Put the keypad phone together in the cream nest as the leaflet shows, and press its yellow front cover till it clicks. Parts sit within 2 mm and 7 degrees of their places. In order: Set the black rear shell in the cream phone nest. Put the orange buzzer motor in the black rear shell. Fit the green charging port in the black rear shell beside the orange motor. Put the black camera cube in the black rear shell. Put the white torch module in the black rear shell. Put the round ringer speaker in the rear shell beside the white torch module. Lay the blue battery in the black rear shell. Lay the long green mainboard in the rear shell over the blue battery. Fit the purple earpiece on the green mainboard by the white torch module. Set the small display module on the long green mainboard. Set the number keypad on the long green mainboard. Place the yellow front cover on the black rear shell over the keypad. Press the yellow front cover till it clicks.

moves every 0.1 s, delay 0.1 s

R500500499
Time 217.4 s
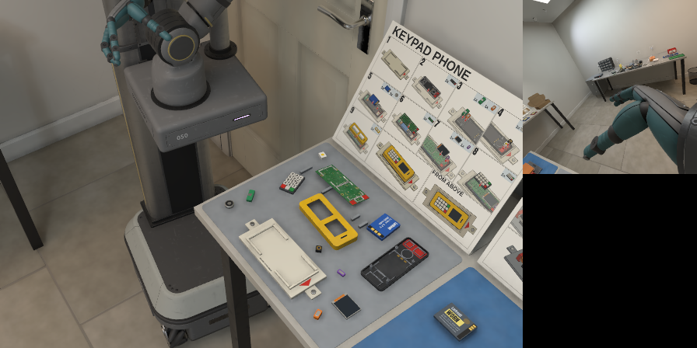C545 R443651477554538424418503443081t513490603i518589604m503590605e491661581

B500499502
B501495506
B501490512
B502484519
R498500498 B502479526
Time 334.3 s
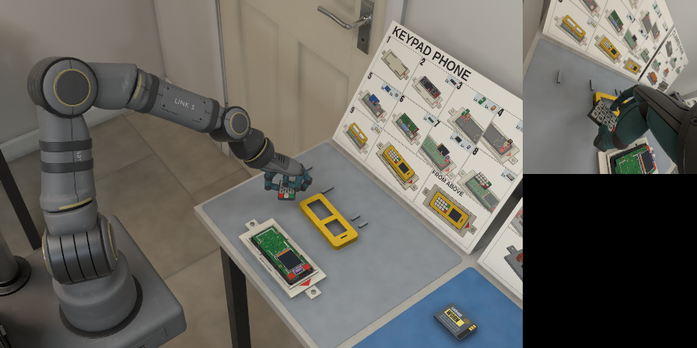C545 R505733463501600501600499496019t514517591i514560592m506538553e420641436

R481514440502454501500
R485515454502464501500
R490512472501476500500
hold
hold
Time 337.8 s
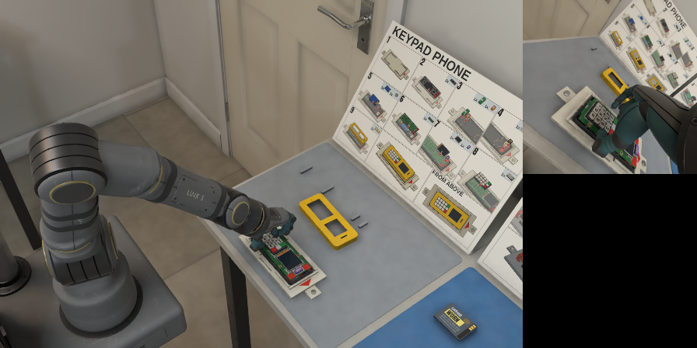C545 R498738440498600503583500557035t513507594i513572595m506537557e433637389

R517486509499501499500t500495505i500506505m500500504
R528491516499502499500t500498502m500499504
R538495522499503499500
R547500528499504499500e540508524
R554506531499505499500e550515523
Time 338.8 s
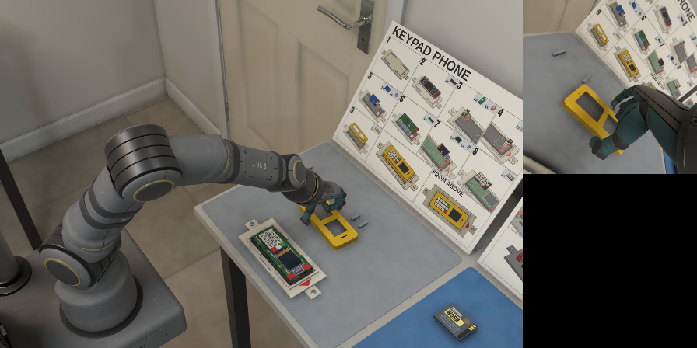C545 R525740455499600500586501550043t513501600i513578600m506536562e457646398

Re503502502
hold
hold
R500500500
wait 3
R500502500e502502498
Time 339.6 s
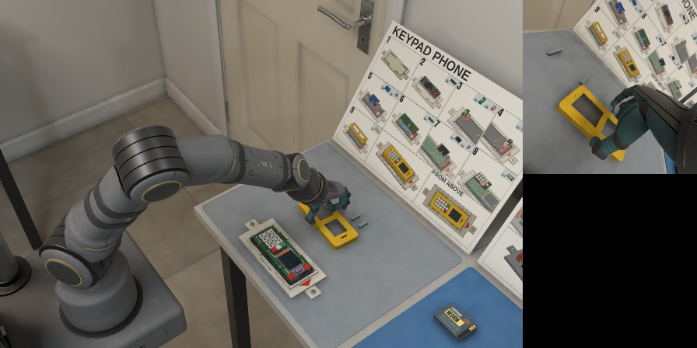C545 R526740456500600500586500550043t513501600i513578600m506536562e458646399

R500507500e505504498
R500513500e508506498
R500514500e509507499
R500511500e507506499
Re504504499
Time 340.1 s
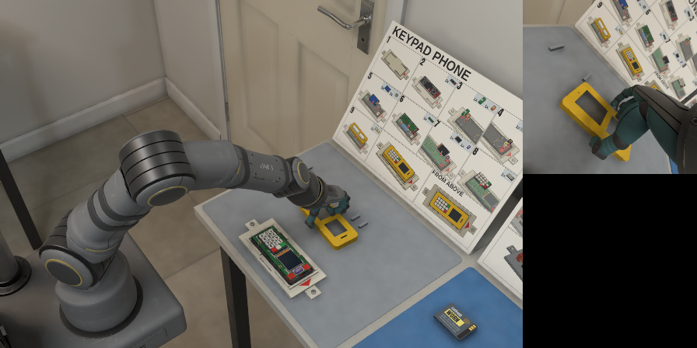C545 R526744456500600500586500550043t513501600i513578600m506536562e460648398

hold
R501501500
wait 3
Rt500502498i500497497
Rt500505494i500495494
Ri500495494
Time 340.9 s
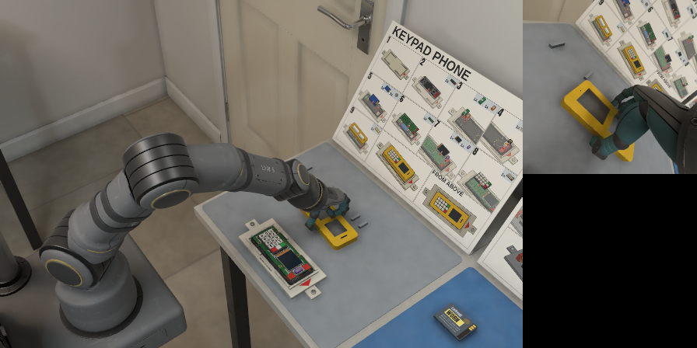C545 R526745456500600500586500550040t513503599i513575599m506536562e461649398

Rt500504495i500496494
Rt500501502i500497501
Rt500505503i501493502m500500498
Rt500510503i501489502m500500497
Rt500512501i501489500
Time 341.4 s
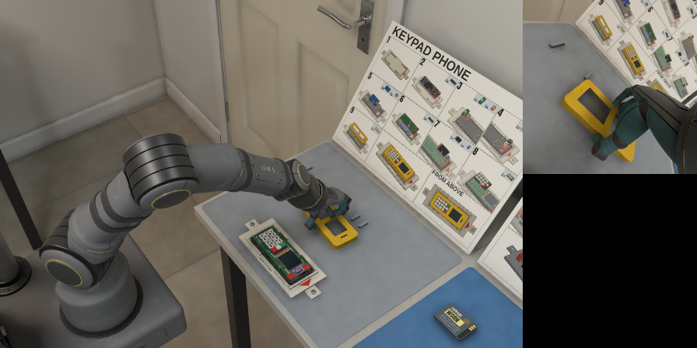C545 R526745456500600500586500550036t512506597i513571596m506536561e461649398

R500499500t501513498i501489498m500500497
R500497500t501512498m500500497
R500493500e499500493
R499488499m500500497e497499488
R497483497e493497485
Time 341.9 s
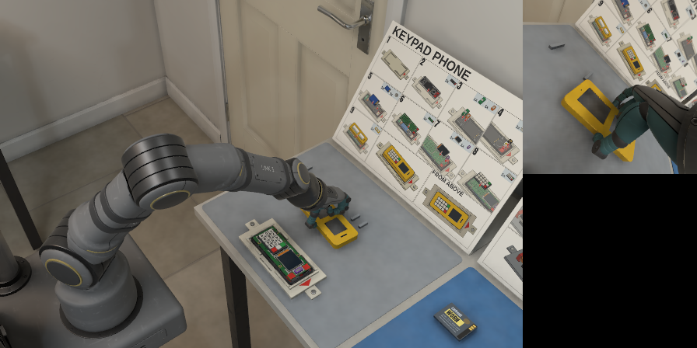C545 R526743456500600500586500550035t513506597i513571596m506536556e460648396

R492478492
R485475486500499500500m500501498
R473476475500497500500
R460481464500496501500
R451491455500495501500
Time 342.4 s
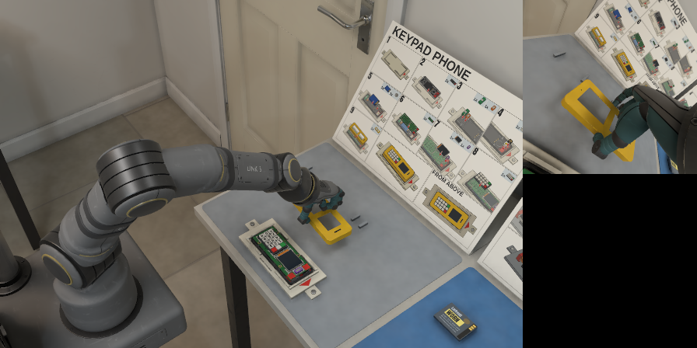C545 R519734449500600500585500552035t513506596i513572596m506537554e450643389

R448502453500495501500
R456509460
R466512470500497502500
R480509482
hold
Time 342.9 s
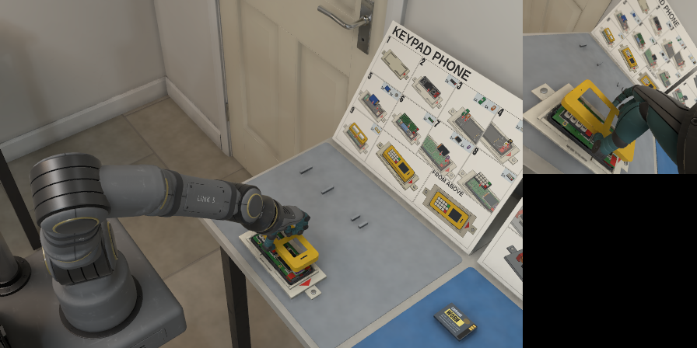C545 R503736434499600501583500556035t513506596i513572596m506537554e435641379

hold
hold
hold
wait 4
R500502500499500500500
R500504500
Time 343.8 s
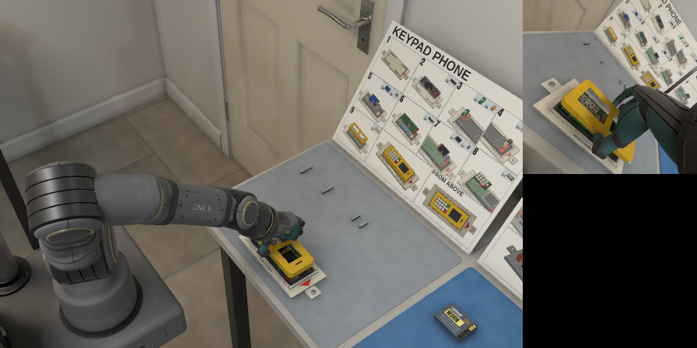C545 R502737434498600500583501556035t513506596i513572596m506537554e434641378

R500507501
R500508501
R501509500
R501508500
R501507500
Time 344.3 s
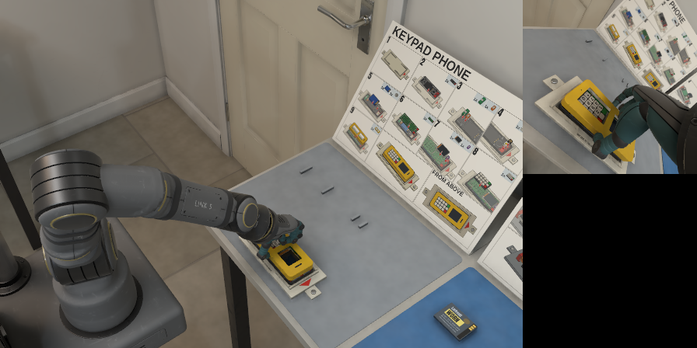C545 R502740434498600500582502557035t513506596i513572596m506537554e436640383

R501505500
R500504500
R500503500
hold
hold
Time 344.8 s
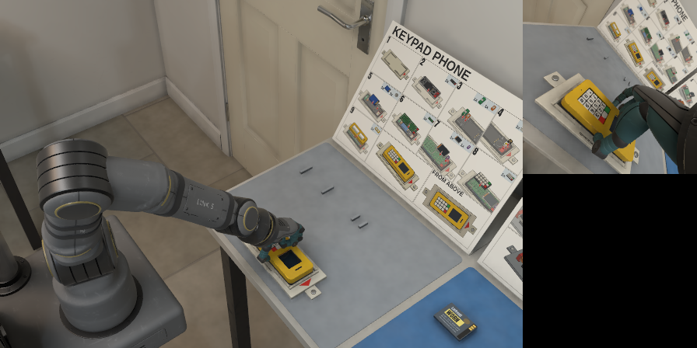C545 R502741434498600500583502556035t513507596i513572596m506537554e437639386

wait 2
Rt500506500i501494500
R501499500t500499500i500499500
Rt500499501i500501501
R501498500t500499502i500501502
Rt500499503i500502504
R500497500t499500502
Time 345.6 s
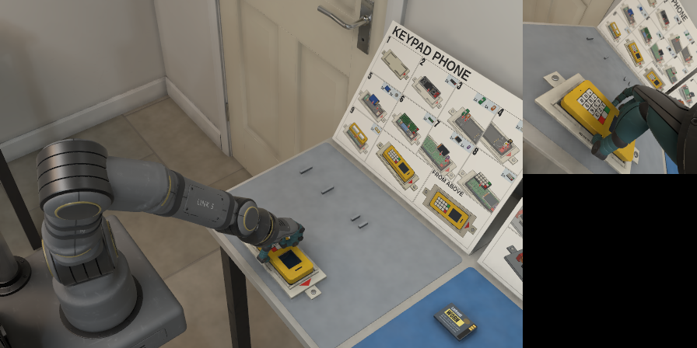C545 R502741434498600500583501556039t513504598i513574598m506537554e436639385

R500495500t500499502
R500491500t500499501i500501501m500499504
R500485501t500498500m500499506
R501482500i500501500m500499506
R501485500m500500505
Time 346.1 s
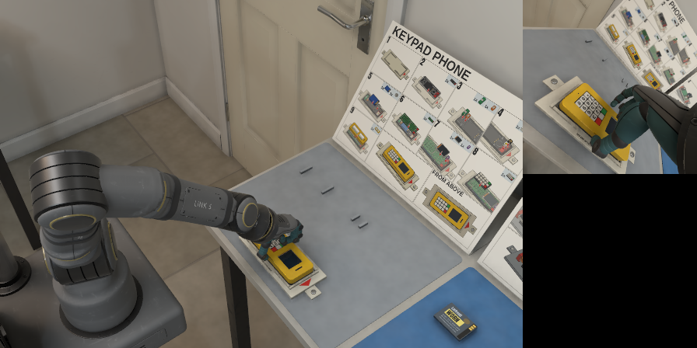C545 R502737434498600500583502556041t512502600i512576601m506536559e434640380

Ri500501500
hold
hold
R500499500
hold
hold
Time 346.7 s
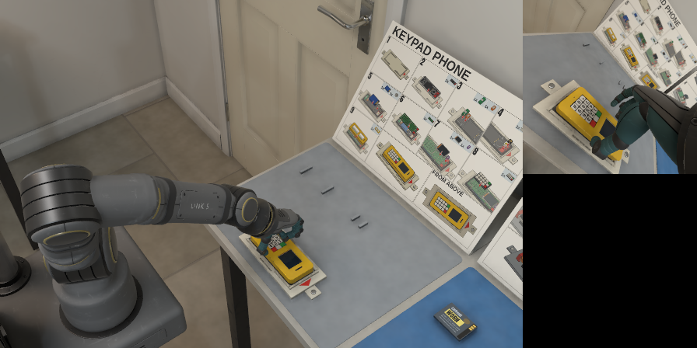C545 R502735434498600500583501556042t512502600i512577601m506536562e433642377

hold
Rt501500500
Rt514507502i501507499m499501505
Rt536524499i503519497m498510528
Rt546544487i506535487m497547543
Rt535559472i507530487m499583523
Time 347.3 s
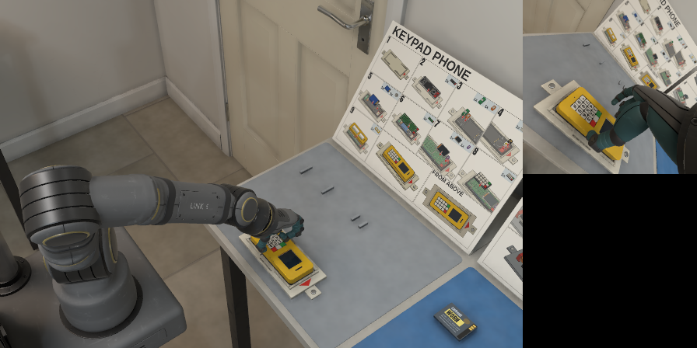C545 R502735434498600500583502556040t528509602i513585600m505537571e433642377

Rt506562463i507519489m500581494
Rt487545473i504508493
Rt483525485i502506494m501510493
Rt491506499i498495505m500494505
Rt495490507i493468521m499463517
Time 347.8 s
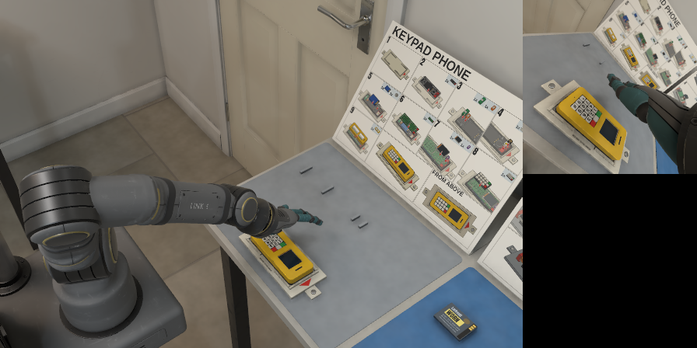C545 R502735434498600500583502556024t551585563i522618584m504624590e433642377

Rt490477511i492441523m500427501
Rt480466507i496436513m502424469
Rt474463497i500453501m502452461
Rt480474496
Rt489485496i500491498
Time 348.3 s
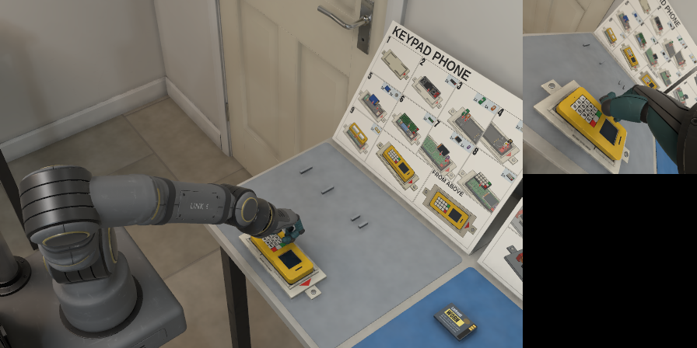C545 R502735434498600500583502556000t527548571i514547607m505538571e433642377

Ri500495499m500499495
R501501500t497499499i500497499m500500495
R503503499500500499500t498499499i500498499
R504506497500500498500t499499499i500499500
R504507497t499499499
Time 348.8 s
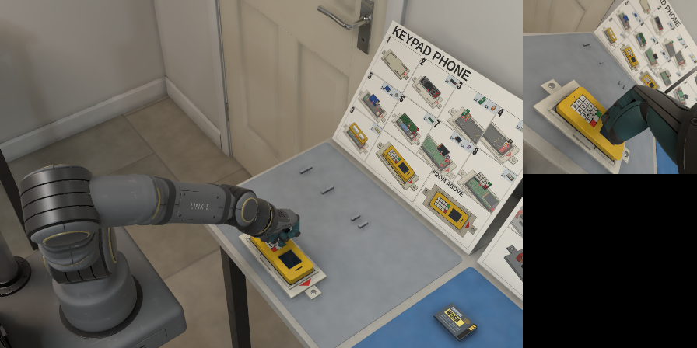C545 R502735433499600500583501556000t519538569i514540604m505537562e433641378

R502507499t499499499
R501508500
R501509500
R500512500
R499514499
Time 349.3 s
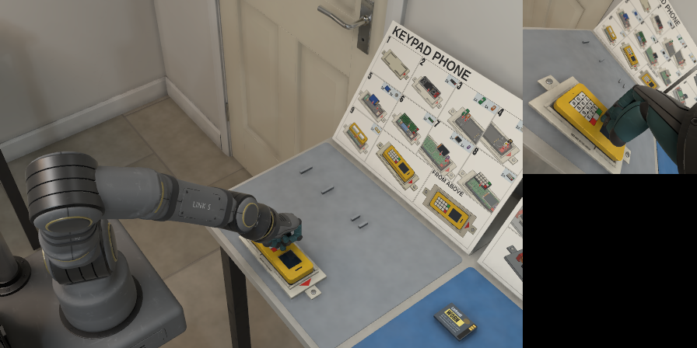C545 R503737433501600500583499557000t518537568i515539604m505537562e434640381

R498515499i499504501
R497514498i499505502
R496514497i499507503
Ri498509504
Ri498509503
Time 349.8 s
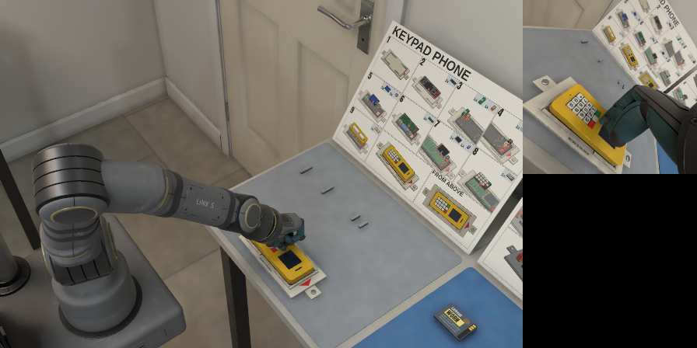C545 R505738434502600501582498556000t518537567i516533602m505537562e436639384

Ri498510504
R493509497i498513505
R493504496i497514505
R494499497i497515505e494503488
R496495498i498514504e494505484
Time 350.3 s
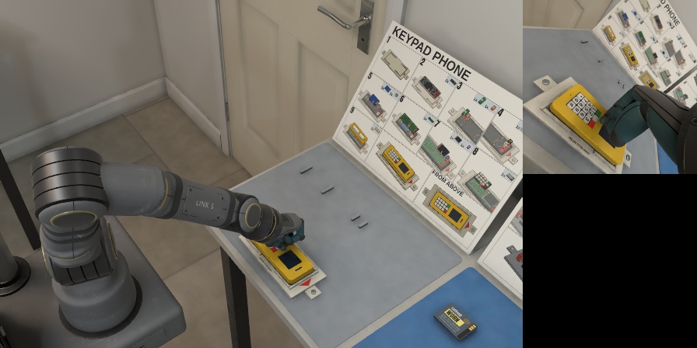C545 R504738433501600501583499556000t518537567i515537603m505537562e435640381

R497492500499500501500i498512503e495505484
R497491503499499501500e496505486
R498492503i500501500e498503490
Ri501496499e499502494
R500498501500500501500i501495499
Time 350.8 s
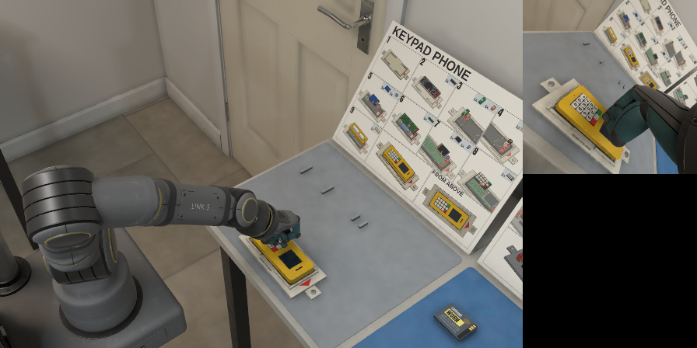C545 R502735433499600499582501557000t518537567i514545606m505537562e433642377

hold
hold
hold
hold
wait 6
R504493502501500496500
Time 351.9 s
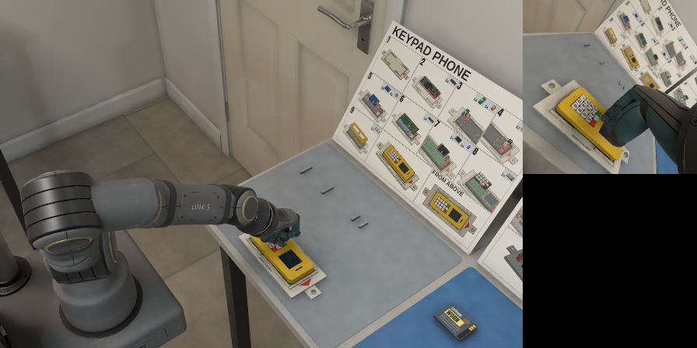C545 R502735434499600499582502557000t518537567i515540605m505537562e434642376

R508484503503500491500
R514471505505500485500
R518462506507500480500
R520456507508500477500
R520456508509499476500e465483548
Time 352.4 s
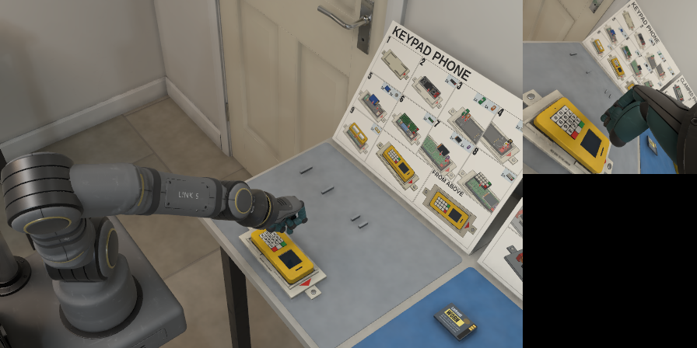C545 R508723435519598506581481556000t518537567i515540605m505537562e424637384

R520457509509499476500
R520462507508500479500
R517468504506501482500
R512479502504501488500
R506488501502500493500
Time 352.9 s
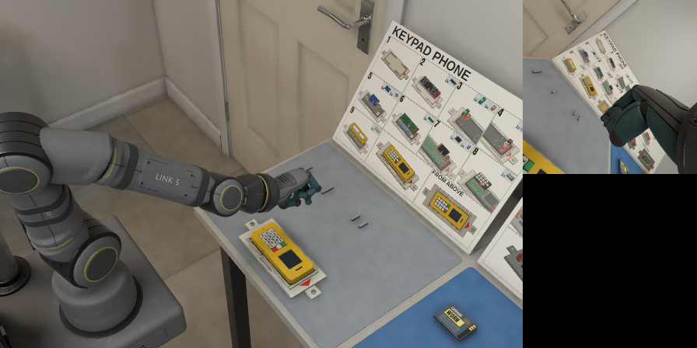C545 R515709438544589515572455553000t518537567i515540605m505537562e416635394

hold
hold
R501500500
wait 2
Rt500500506i499506502m500500503
Rt499494523i499521504m500502517
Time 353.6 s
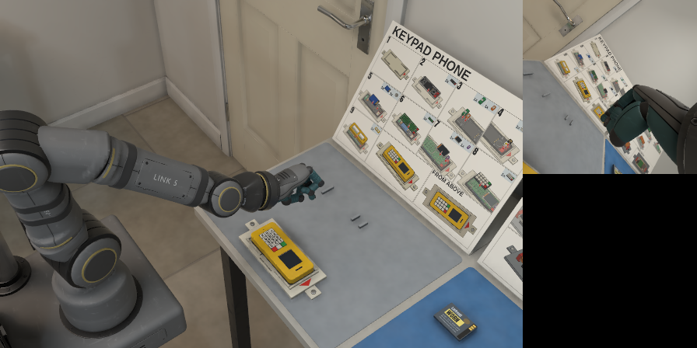C545 R516707439546587516571453553000t518537569i514542605m505537563e416635394

Rt497475535i501535502m499518534
Rt496459529i502539498m498540538
Rt496459514i504529496m499549525
Rt498474502i503518496m500535509
Rt499488498m500518500
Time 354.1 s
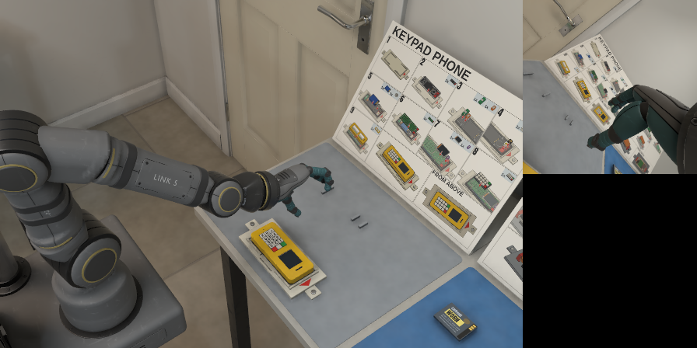C545 R516708439546587516571453553078t513494605i517585606m503583606e416635394

Rm500507499
hold
hold
hold
hold
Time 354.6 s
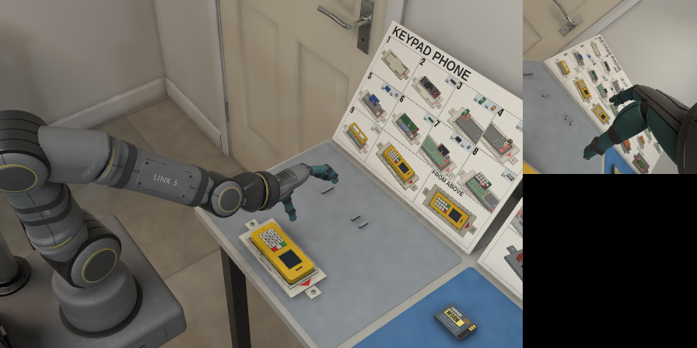C545 R516708439546587516571453553081t513490603i518587605m503590605e416635394

hold
hold
hold
hold
hold
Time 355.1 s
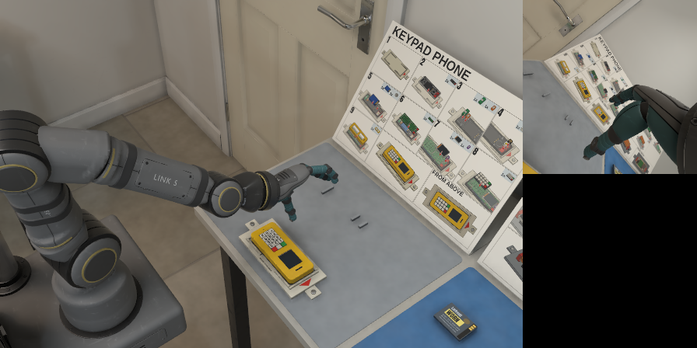C545 R516708439546587516571453553081t513490603i518587605m503590605e416635394

done
